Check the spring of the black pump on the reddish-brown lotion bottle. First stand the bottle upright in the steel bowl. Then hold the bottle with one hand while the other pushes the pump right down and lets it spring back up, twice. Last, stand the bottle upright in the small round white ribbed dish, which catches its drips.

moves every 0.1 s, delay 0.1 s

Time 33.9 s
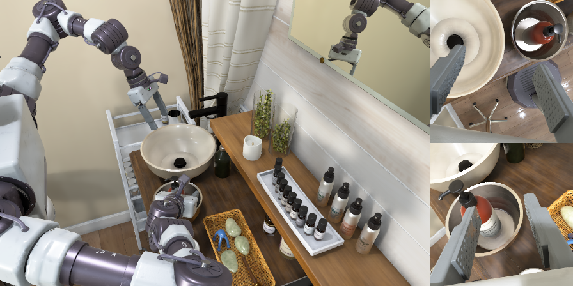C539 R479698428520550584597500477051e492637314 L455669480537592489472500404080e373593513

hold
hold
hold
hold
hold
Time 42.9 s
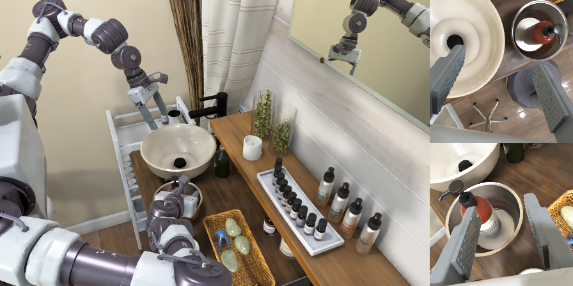C539 R479698428520550584597500477051e492637314 L455669480537592489472500404080e373593513

hold
hold
hold
hold
hold
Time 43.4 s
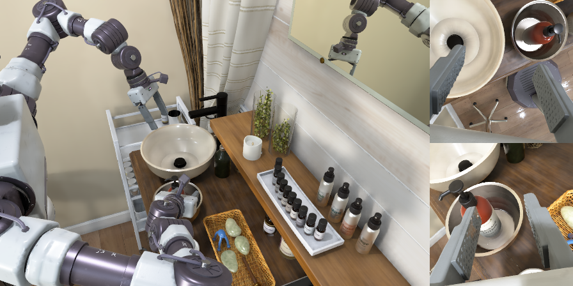C539 R479698428520550584597500477051e492637314 L455669480537592489472500404080e373593513

hold
hold
hold
hold
hold
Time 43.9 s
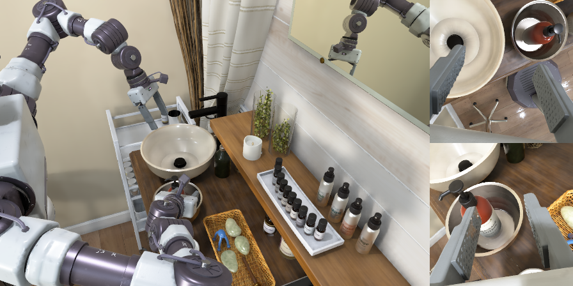C539 R479698428520550584597500477051e492637314 L455669480537592489472500404080e373593513

hold
R493505499500500500530
R486512499
R479519500
R475522500
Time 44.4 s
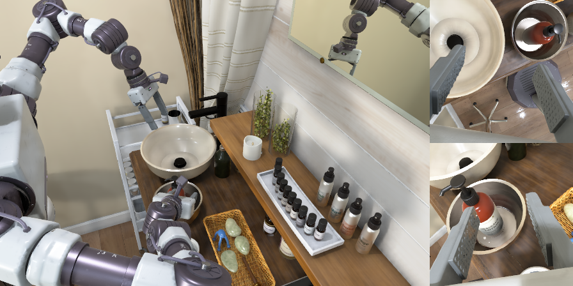C539 R476702429520550584597500477063e491643315 L455669480537592489472500404080e373593513

R475522500
R477520499
R482516499
R487512499
R492506499
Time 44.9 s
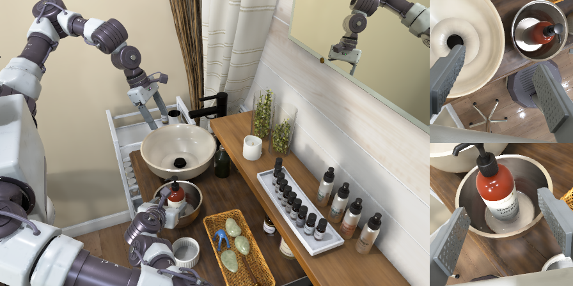C539 R465712429520550584597500477081e486658317 L455668480537592489472500404080e374593513

hold
hold
hold
R500500500
R501503505e503497509
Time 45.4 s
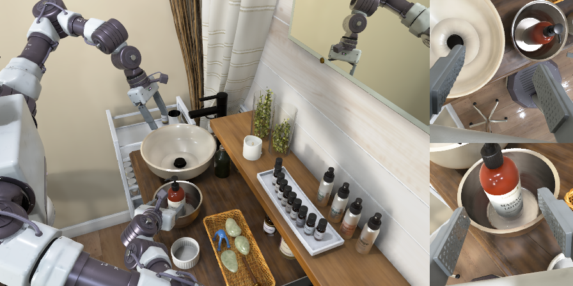C539 R463713429520550584597500477081e485659317 L455669480537592489472500404080e374593513

R502507512
R504511520
R506515526
R506516527
R506515525
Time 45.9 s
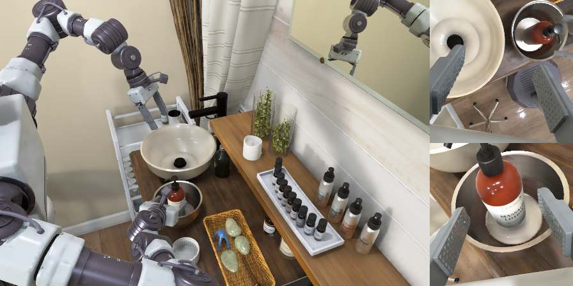C539 R466719439520550584597500477081e485661329 L455669480537592489472500404080e374593513

R505513521
R504510517
R502507512
R501504508501500500500
R500502504
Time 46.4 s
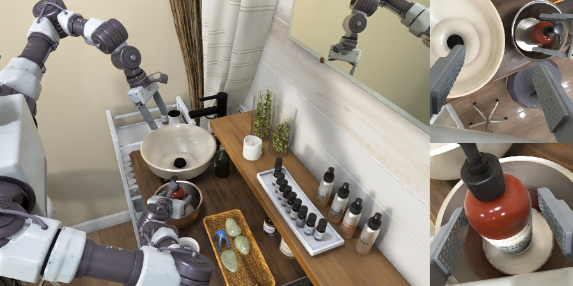C539 R468725449520550584597500477081e484664337 L455669480537592489472500404080e374593513

hold
hold
R500499498500500500470
hold
hold
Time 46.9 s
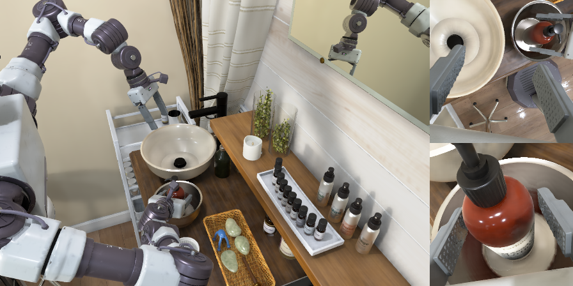C539 R468726450520550585597500477076e484665337 L455669480537592489472500404080e374593513

hold
hold
hold
hold
hold
